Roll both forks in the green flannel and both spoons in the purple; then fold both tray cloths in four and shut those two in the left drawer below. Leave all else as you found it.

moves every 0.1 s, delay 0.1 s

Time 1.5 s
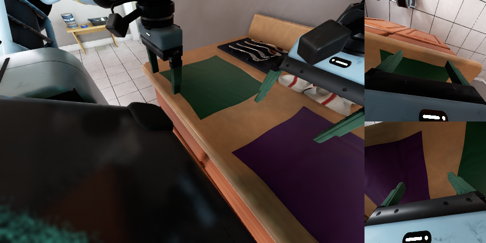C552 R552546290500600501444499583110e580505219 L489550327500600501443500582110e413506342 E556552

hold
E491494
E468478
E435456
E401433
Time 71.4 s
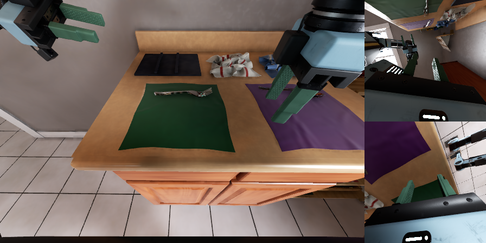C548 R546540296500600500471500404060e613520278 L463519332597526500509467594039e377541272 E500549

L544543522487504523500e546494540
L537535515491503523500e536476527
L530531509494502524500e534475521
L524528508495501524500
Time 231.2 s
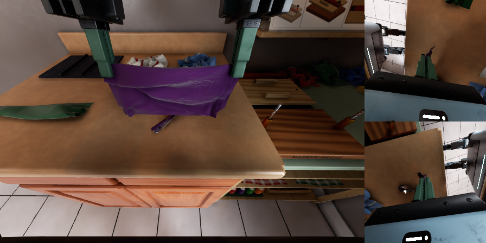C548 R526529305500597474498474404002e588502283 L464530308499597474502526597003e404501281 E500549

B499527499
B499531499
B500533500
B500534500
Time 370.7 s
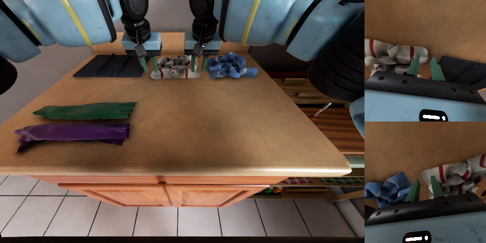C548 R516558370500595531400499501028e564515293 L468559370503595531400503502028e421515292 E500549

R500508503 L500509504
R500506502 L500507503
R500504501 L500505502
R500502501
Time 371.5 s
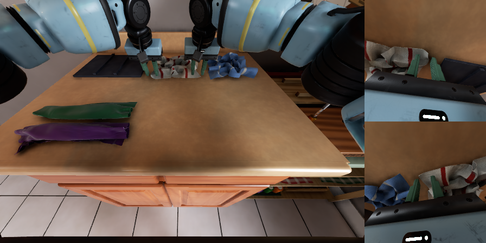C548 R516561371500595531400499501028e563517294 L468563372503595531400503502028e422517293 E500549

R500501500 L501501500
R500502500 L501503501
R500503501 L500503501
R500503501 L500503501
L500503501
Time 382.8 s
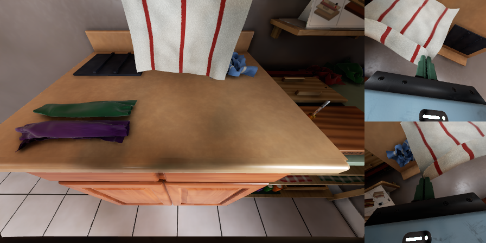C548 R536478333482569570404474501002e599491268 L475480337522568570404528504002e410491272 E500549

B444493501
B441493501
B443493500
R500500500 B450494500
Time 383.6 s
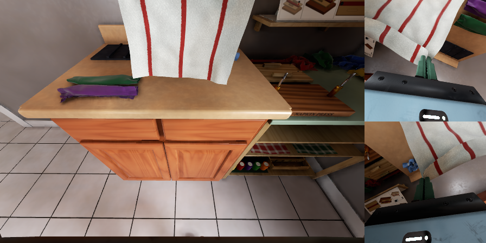C548 R536477333482568571404474501002e599492272 L475479336522567570404528504002e409491276 E500549

hold
hold
hold
hold
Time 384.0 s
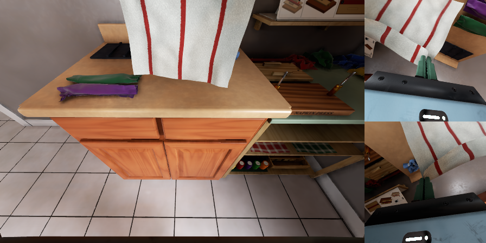C548 R536477333482569570404474501002e599492272 L475479337522568570404528504002e410491276 E500549

hold
hold
hold
hold
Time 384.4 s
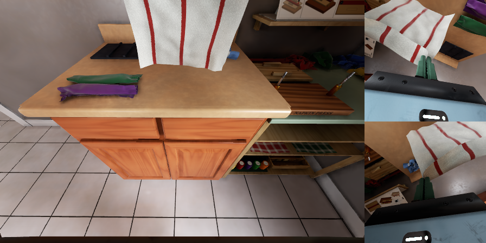C548 R536477333482569570404474501002e599492272 L475479336522568570404528504002e410491276 E500549

hold
hold
hold
hold
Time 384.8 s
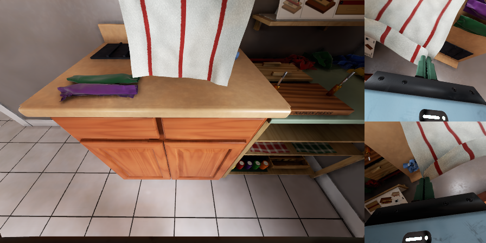C548 R536477333482569570404474501002e599492272 L475479336522568570404528504002e410491276 E500549

hold
hold
hold
hold
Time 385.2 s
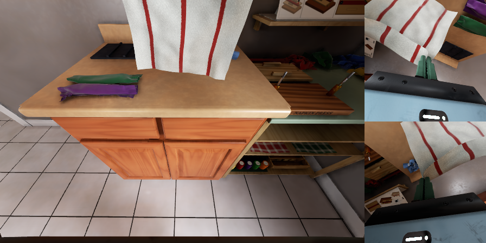C548 R536477333482569570404474501002e599492272 L475479336522568570404528504002e409491276 E500549

hold
hold
hold
hold
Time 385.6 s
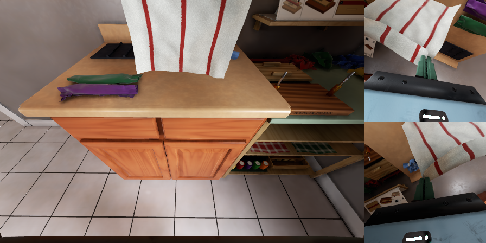C548 R536477333482569570404474501002e599492272 L475479336522568570404528504002e409491276 E500549

hold
hold
hold
hold
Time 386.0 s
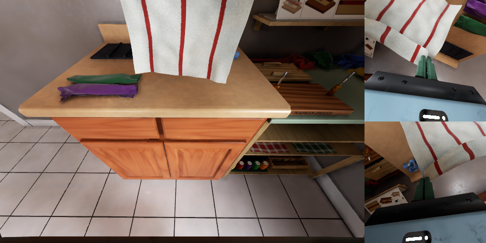C548 R536477333482569570404474501002e599492272 L475479336522568570404528504002e409491276 E500549

hold
hold
hold
hold
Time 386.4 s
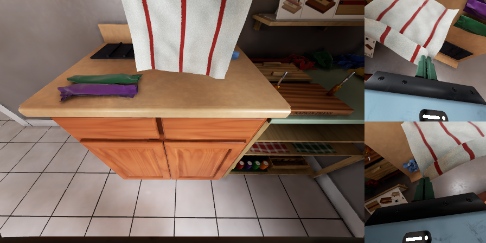C548 R536477333482569570404474501002e599492272 L475479336522568570404528504002e409491276 E500549

hold
hold
hold
hold
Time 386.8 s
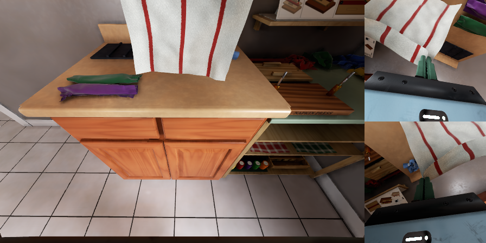C548 R536477333482569570404474501002e599492272 L475479336522568570404528504002e409491276 E500549

hold
hold
hold
hold
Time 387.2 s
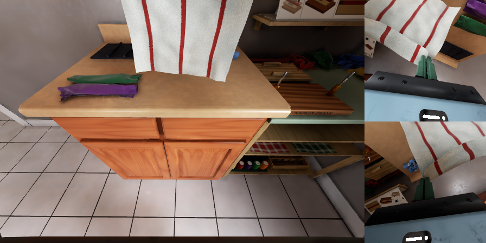C548 R536477333482569570404474501002e599492272 L475479336522568570404528504002e409491276 E500549

hold
hold
hold
hold
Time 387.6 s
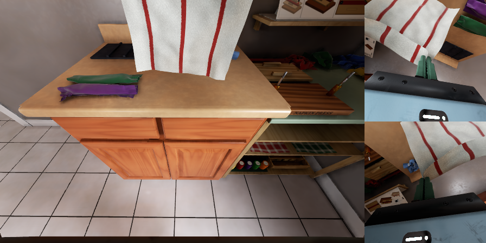C548 R536477333482569570404474501002e599492272 L475479336522568570404528504002e409491276 E500549

hold
hold
hold
hold
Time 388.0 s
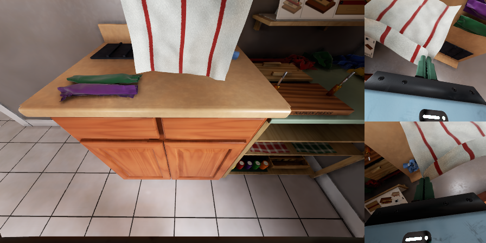C548 R536477333482569570404474501002e599492272 L475479336522568570404528504002e409491276 E500549

hold
hold
hold
hold
hold
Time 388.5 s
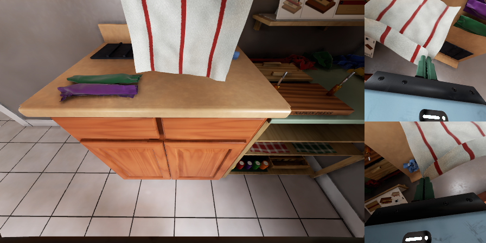C548 R536477333482569570404474501002e599492272 L475479336522568570404528504002e409491276 E500549

hold
hold
hold
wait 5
R500503500 L500505500
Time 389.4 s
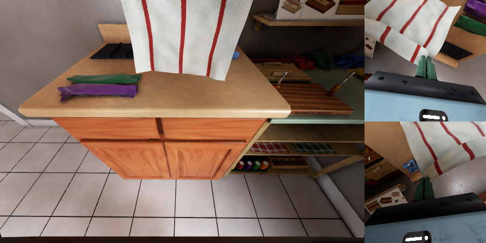C548 R536477333482569570404474501002e599492272 L475479336522568570404528504002e409491276 E500549

R499507500 L500510500
R499511501 L499515501
R499514501 L499519501
R499516501 L499522502
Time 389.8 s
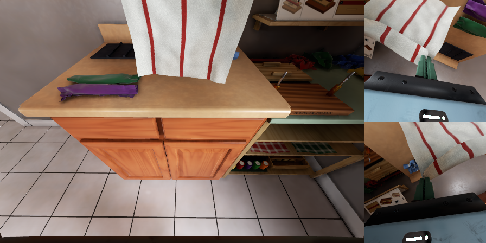C548 R536481333482569571404474501002e601494273 L475484336522568570404528504002e407494277 E500549

R499516502 L499523503
R500517504 L500523504499500500500
R500518506 L500523506
R500519509499500500500 L500522510498500500500
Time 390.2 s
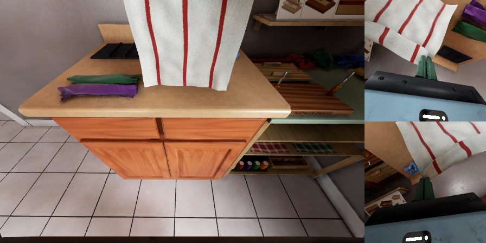C548 R536488334482568571404474501002e603498274 L475494338522568570404528503002e404500279 E500549

R500520512497499500500 L500521512497501500500e497510504
R500519514 L500520514e498507503
R500518515498500501500 L500519515498501499500
R500518516498500501500 L501518516498501499500
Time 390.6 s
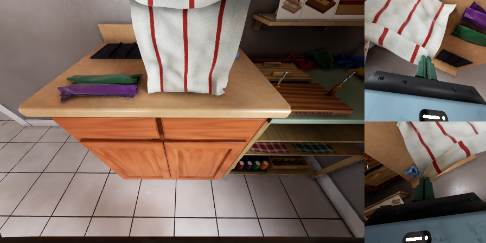C548 R536496340481571568404474501002e604503277 L475503343522570567404527504002e403504281 E500549

R500518517498499501500e500507504 L501517517498501499500
R500517518498499501500 L501517517498500499500
R501516517498499501500 L501516517498500499500
R501517517498499501500 L501516518498501499500
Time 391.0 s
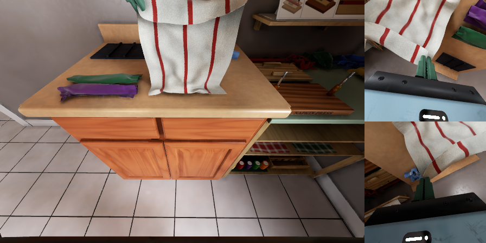C548 R536504347480573566404472501002e603506279 L475511350524572565404529503002e404509284 E500549

R501517518498500502500 L500517518497501499500
R500517518498500501500 L500517518497501499500
R500517517498499501500 L501516518498501498500
R500517517498499501500 L501516518498500498500
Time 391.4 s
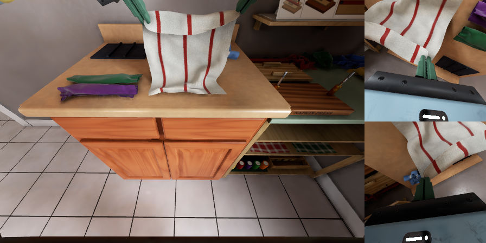C548 R536511355478574563404471501002e602511282 L475518358526574562405530503002e406513287 E500549

R500517518498499502500 L501516518498500499500
R500516519498499502500 L501515518498501499500
R501516518498500501500 L500515518498501498500
R500516518498500501500 L501515518498501498500
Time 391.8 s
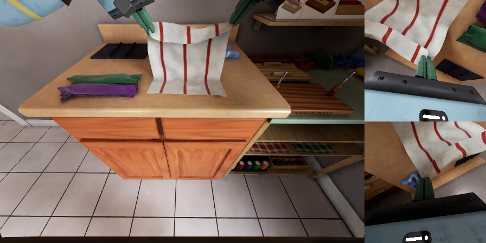C548 R536518363475576560405469501002e599515284 L475525366528576559405532503002e409517289 E500549

R500515518498499502500 L501515518498501499500e508505504
R501515518498499502500 L501514518498501499500
R501515518498499501500 L501513517498501498500
R500515517498500501500e491503505 L501514517498500498500
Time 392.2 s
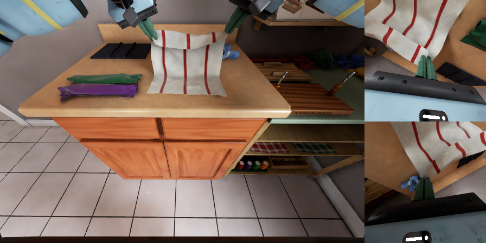C548 R536525371473577557406467501002e596518287 L475532374530577556406534503002e413520291 E500549

R500514515498500502500 L500513516498500499500
R500510512 L501510512
R500508509 L501507509500500499500
R500504504500500500500 L500504505500500499500
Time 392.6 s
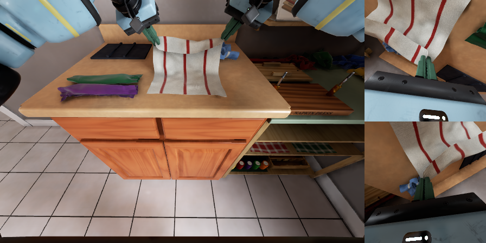C548 R536531377472578555406465501002e593520289 L475537380531578554407536503002e417522293 E500549

R500501501
hold
hold
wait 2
R500501496498499501500 L500499496498502500500
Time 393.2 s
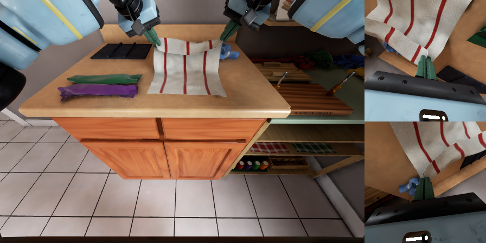C548 R536531377472578555406465501002e592520289 L475538381532578554407536503002e417522293 E500549

R500502491496497501500 L499499491496504500500
R500503485493495501500 L499500486493506499500
R499503481490493502500 L499501482490508499500
R499505479488492503500 L499503480488510499500
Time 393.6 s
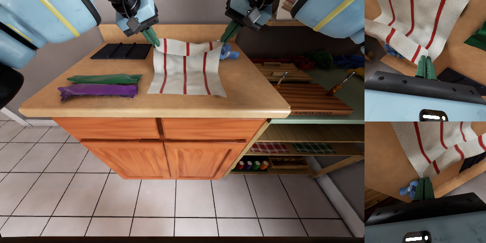C548 R536532373468582547407464499002e594521289 L475538377536581546407537506002e417522293 E500549

R500507478488492502500 L499504479488510499500
R499509478488492502500 L498506479488509499500
R498511478488492502500 L498507479488509499500
R498513478488492502500 L498510480488509499500
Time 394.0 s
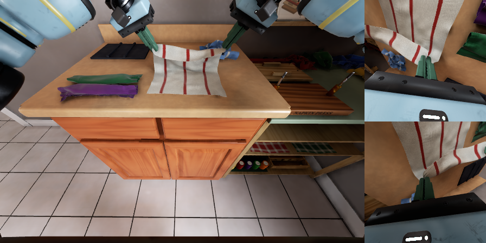C548 R536536363460587528408460495002e594523289 L474540367543587525410541513002e417523293 E500549

R499513478489492502500 L498511480488508499500
R499514480490492502500e504506500 L498512482489507499500
R499515481491493502500 L498512483491506499500e497504501
R499515482492495502500 L499514484493506499500
